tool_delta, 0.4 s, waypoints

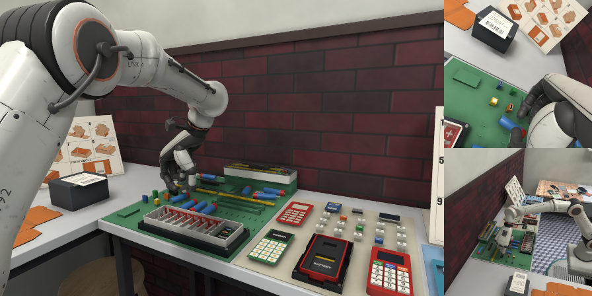R -129 284 763, 7 100 -7, -72 10 68, 7, tips 24 47 155, 25 88 157, 9 62 106, -14 57 94, -30 55 85. Base. Camera 309, -1 20 98, 100 3 0

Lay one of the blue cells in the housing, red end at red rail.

R499502520501500501501t500500500i500499501m500500500r500500500l500500500
